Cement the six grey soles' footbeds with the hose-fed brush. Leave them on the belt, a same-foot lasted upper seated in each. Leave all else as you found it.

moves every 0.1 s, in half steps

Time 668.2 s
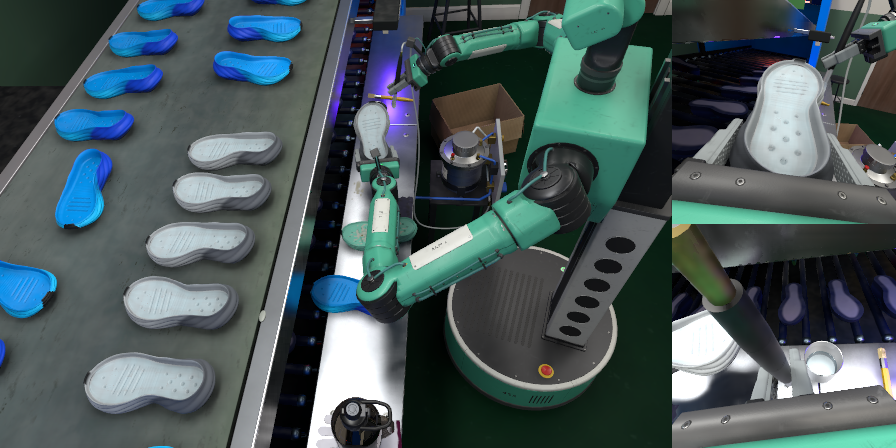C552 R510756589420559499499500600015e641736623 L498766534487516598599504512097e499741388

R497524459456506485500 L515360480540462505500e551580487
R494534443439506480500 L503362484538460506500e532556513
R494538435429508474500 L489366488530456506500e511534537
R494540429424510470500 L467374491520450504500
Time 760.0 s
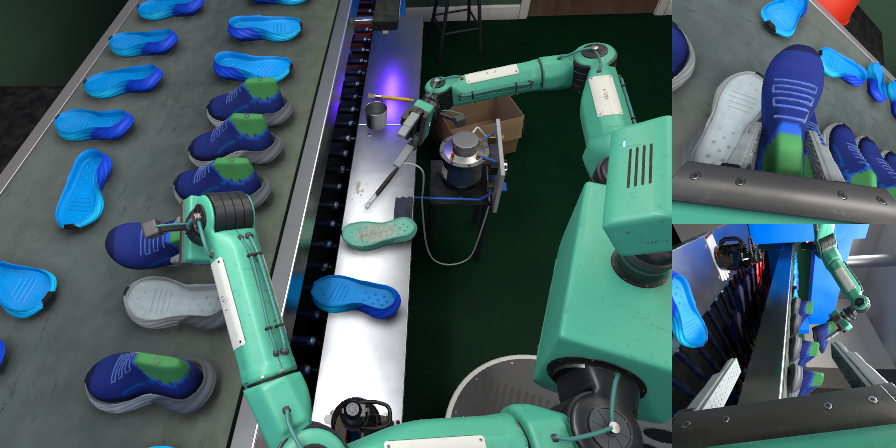C552 R510716477445508417509402484110e633697517 L400682387434570527501465594053e470677291

L429564440441522514500
L456558454454516512500
L489548471472510508500
L518530483488506504500
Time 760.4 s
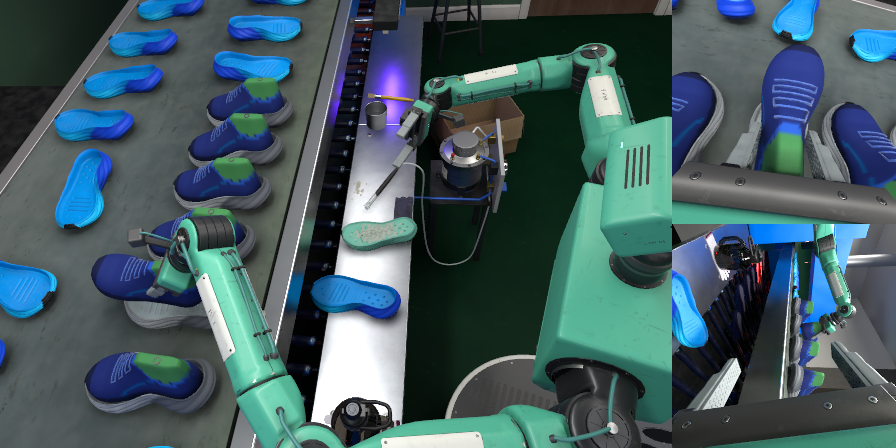C552 R510716477445508417509402484110e633698517 L390695378431572512514496599053e470678291

L535514489
L547504492499500502500
L549500493
L540502494499500496500
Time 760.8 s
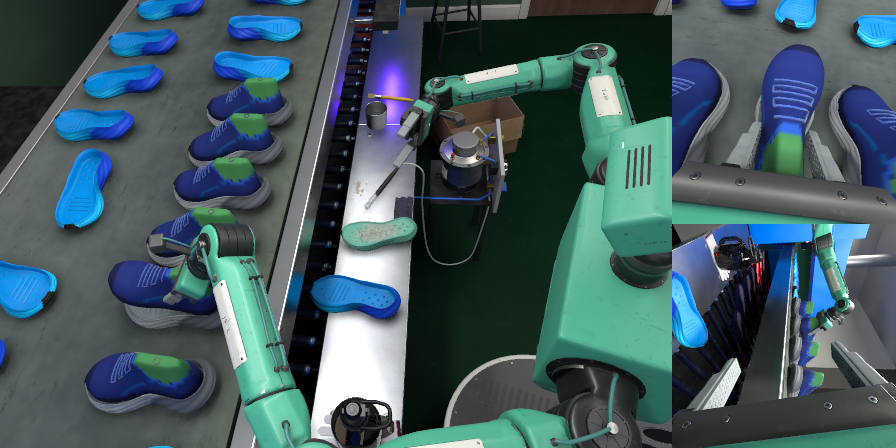C552 R510716477445508417509402484110e633698517 L398699376431572511515500599053e471679286

L527508496498500487500
L505518497498500476500
L491524501498500470500
L487524500497500472500
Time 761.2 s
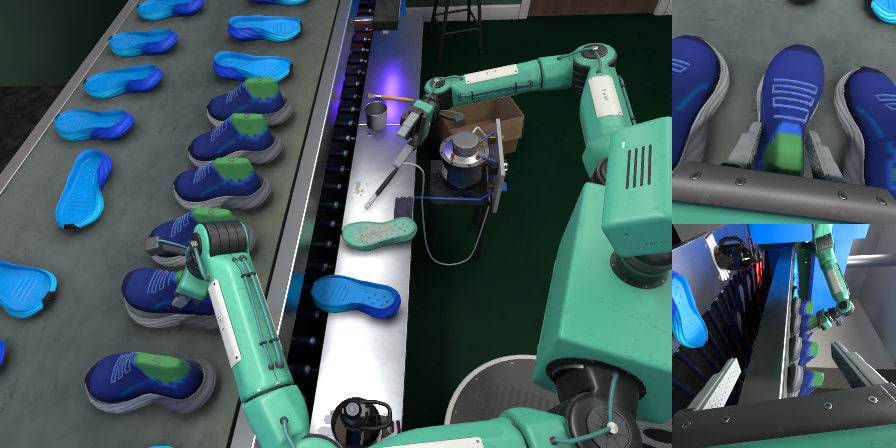C552 R510716477445508417509402484110e633698517 L399702376443582509515500599053e470680289

L491526501496500475500
L493520502497502482500
L491524503498504487500
L487526506499504491500
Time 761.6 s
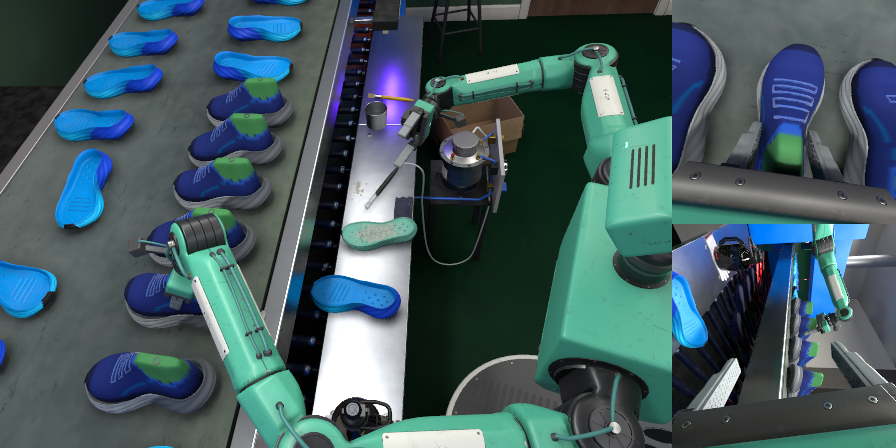C552 R511716476445508417509402484110e633698517 L398704376453588508515500599054e469680295

L483526507498506493500
hold
hold
hold
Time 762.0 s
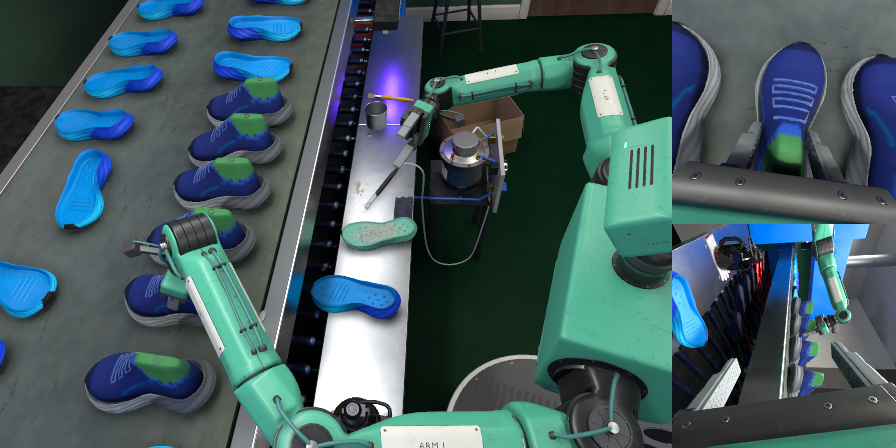C552 R510716477445508417509402484110e633698517 L396706377457590507517500598054e469680297

hold
L496512501502500501528
hold
hold
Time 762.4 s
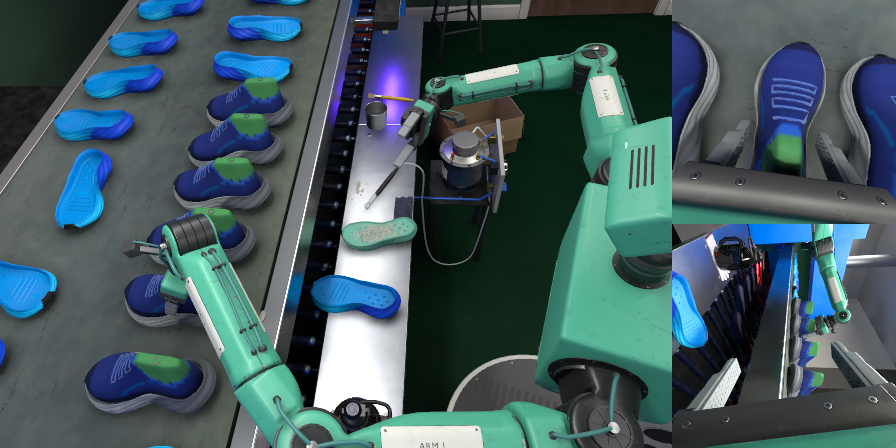C552 R510716476445508417509402484110e633698517 L396706377457590508518500598079e469681297

L496510499500500500500
L499508497
L506490496e503486497
L516468495e503480497
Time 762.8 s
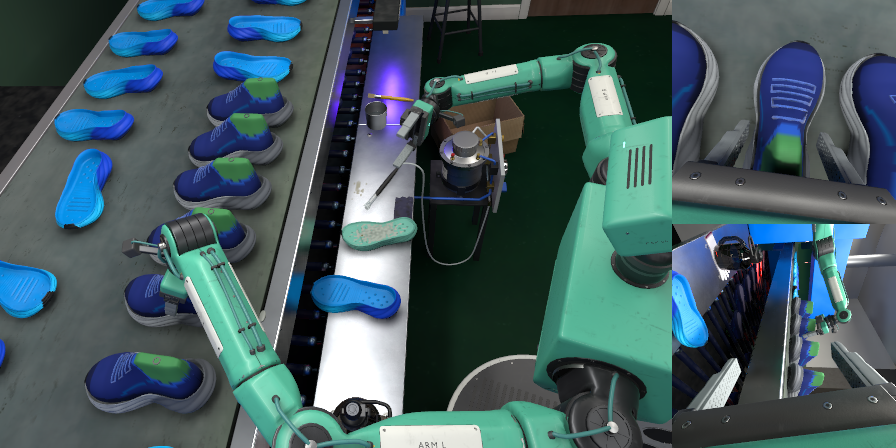C552 R510716477445508417509402484110e633698517 L396706377458590508518499598082e469680297

L537436491e508468490
L554420489499500502528
L573422484
L585438484
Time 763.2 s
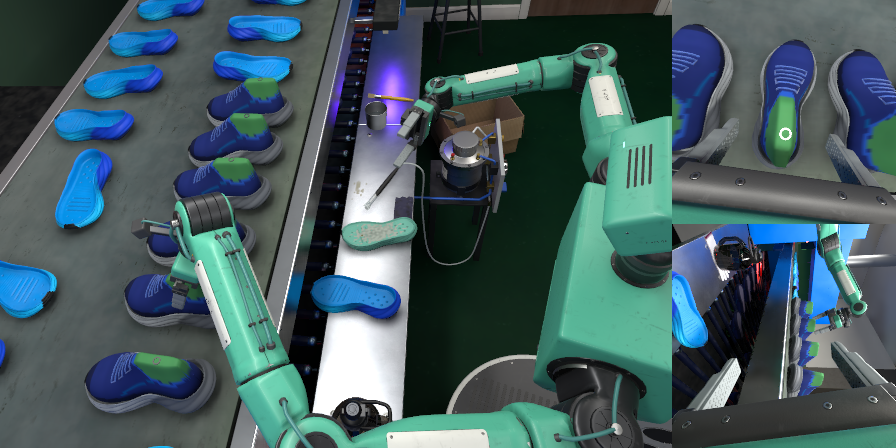C552 R510716477445508417509402484110e633698517 L406692376456590508518500598105e471673293

L603456482
L614468481
L608478481e510486465
L587484485
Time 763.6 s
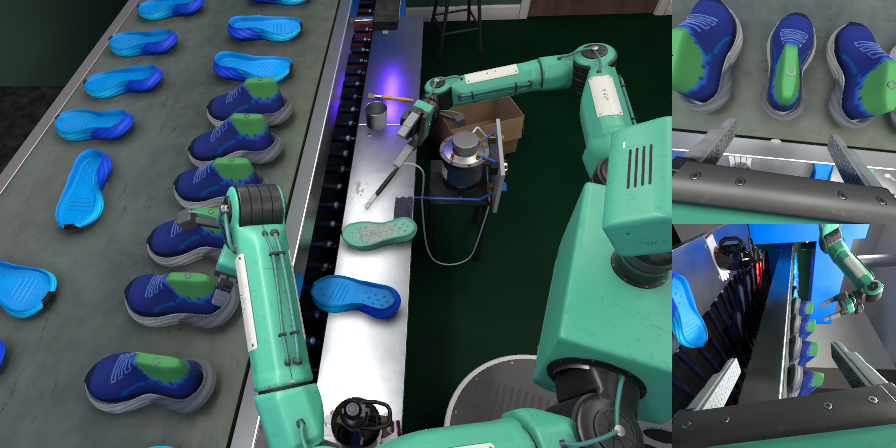C552 R510716477445508417509402484110e633697517 L430684372456589508518500598110e473669284

L552492490
hold
hold
hold
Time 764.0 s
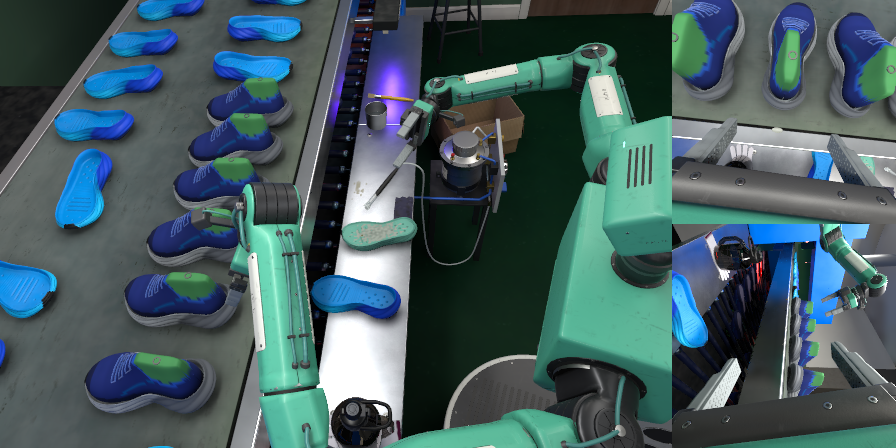C552 R510716477445508417509402484110e633697517 L434684372457590508518500598110e474669282

L503500497
hold
hold
hold
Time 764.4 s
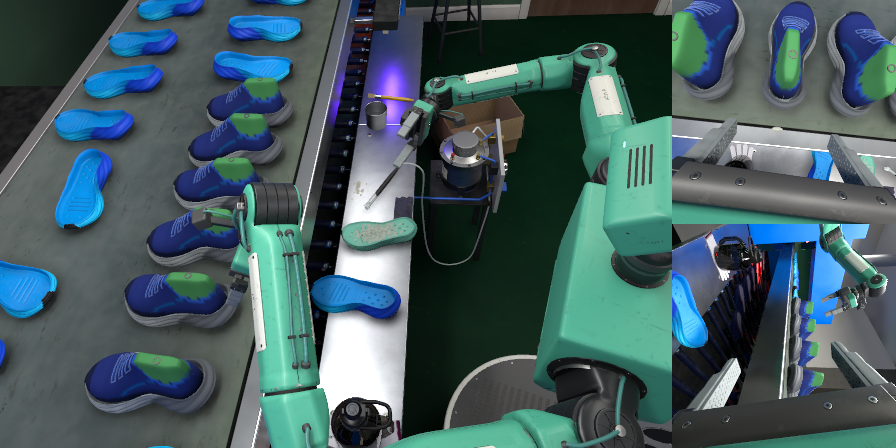C552 R510716477445508417509402484110e633697517 L434684372457590508518500598110e474669282

hold
hold
hold
hold
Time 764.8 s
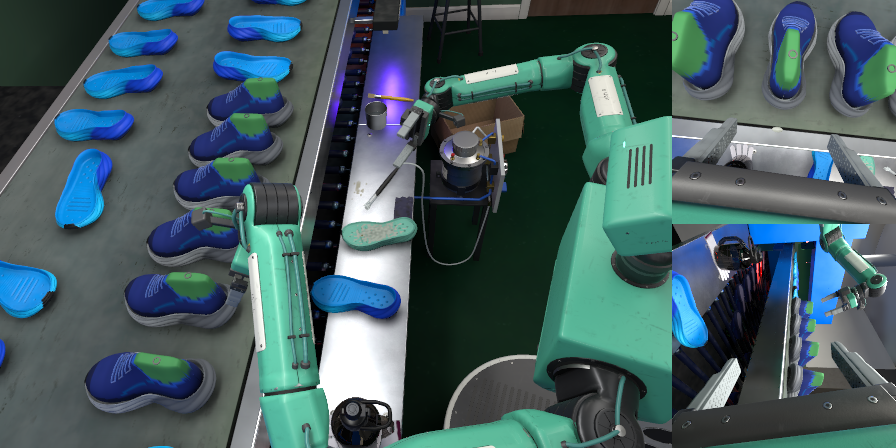C552 R510716477445508417509402484110e633697517 L434684372457590508518500598110e474669282

hold
hold
hold
hold
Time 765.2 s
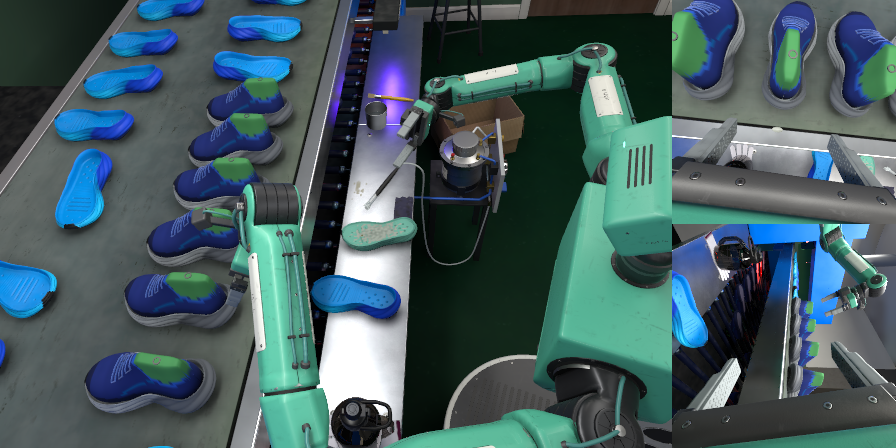C552 R510716477445508417509402484110e633697517 L434684372457590508518500598110e474669282

done
